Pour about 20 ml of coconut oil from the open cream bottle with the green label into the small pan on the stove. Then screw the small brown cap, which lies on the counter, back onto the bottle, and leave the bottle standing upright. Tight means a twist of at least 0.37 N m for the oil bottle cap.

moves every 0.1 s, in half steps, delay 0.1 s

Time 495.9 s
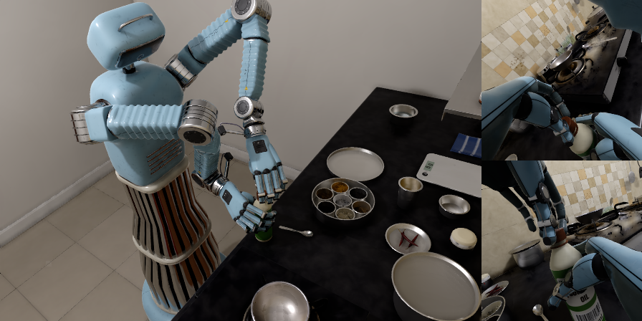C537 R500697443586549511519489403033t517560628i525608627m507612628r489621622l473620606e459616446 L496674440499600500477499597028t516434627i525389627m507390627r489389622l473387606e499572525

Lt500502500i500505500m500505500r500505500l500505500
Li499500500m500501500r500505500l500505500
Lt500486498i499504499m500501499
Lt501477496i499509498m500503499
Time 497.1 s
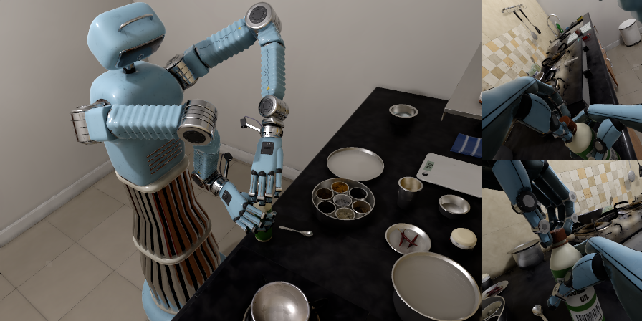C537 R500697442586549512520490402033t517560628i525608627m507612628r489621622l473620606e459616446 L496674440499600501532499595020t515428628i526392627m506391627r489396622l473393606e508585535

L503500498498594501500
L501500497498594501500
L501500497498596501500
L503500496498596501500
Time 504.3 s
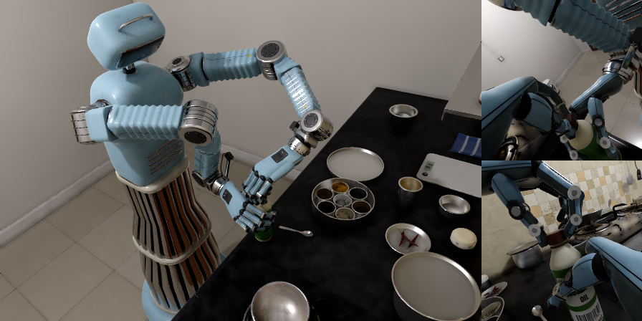C537 R500697443586549510518488402033t517560628i525608627m507612628r489621623l473620607e459617447 L497675439499600500593501537019t522427628i525388627m505394627r489395622l472394606e513609518

L497500502502544499500
L497500504502528499500
L497500504
hold
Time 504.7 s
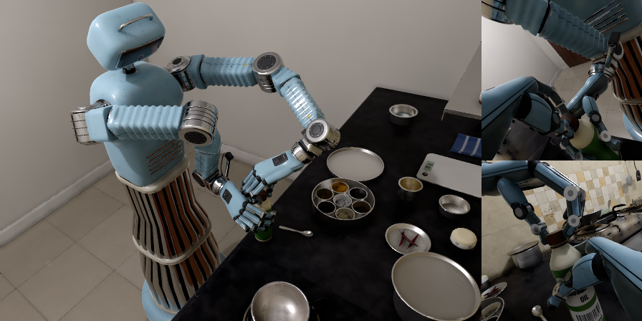C537 R500697443586549509517487402033t517560628i525608627m507612628r489621623l473621607e459617447 L497675439499600499599502514018t519426628i524388627m506396627r489395622l472394606e510613505

Lt496481493m501502499
hold
hold
hold
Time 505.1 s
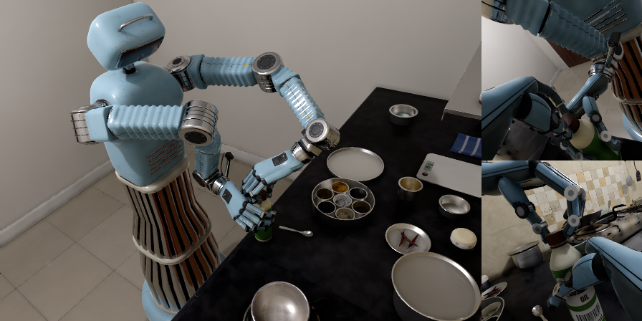C537 R500697443586549509518487402033t517560628i525608627m507612628r489621623l473621607e459617447 L497675439499600499599501514016t514424627i524388627m506396626r489395622l472394606e510613505

L500500500500500500500t501479489i498525495m500507499r500506500l500505500
hold
hold
hold
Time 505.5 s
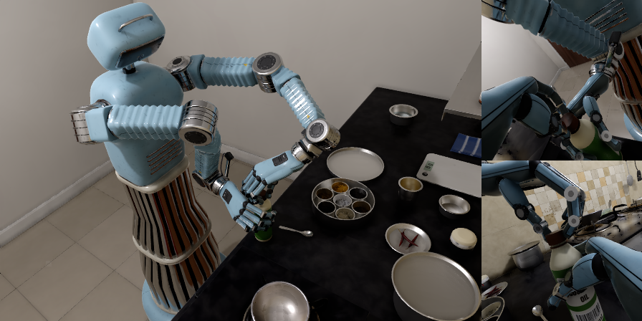C537 R500697443586549510518487402033t517560628i525608627m507612628r489621623l473621607e459617447 L497675438498600499599502515014t514424626i525389628m506399627r489401623l472398606e510613505

Lt502482492i499519496m500503499
Lt501492498i499509499m500501500
Lt500501500i500499500m500499500r500499500l500499500
Lt500503500i499497500m500497500r500496500l500497500
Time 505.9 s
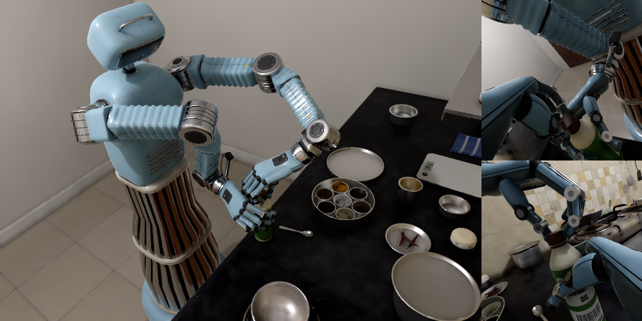C537 R500697443586549510518487402033t517560628i525608627m507612628r489621623l473621607e459617447 L497675438498600499599502515015t513426627i525389628m506399627r489401622l472398606e510613505

Lt500503501i500495500m500495500r500494500l500494500
Lt501518500i500487500m500488501r500487501l500481500
Lt502513499i500487499m500485500r500487500l501484501
Lt502509500i500494500m500483500r500487500l500488499
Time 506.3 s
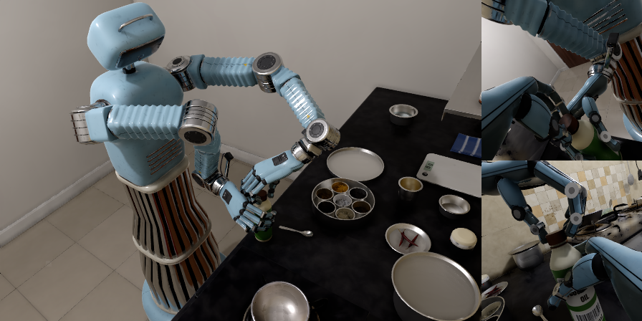C537 R500697443586549510519488403033t517560628i525608627m507612628r489621623l473621607e459617447 L497675439498600499599502514034t514435627i525380628m506390627r489392623l472386607e510613505

Lt501503500i500503499m500492499r500492499l500496499
Lt501501500i500507500m500499500
Lt501498498l500499500
hold
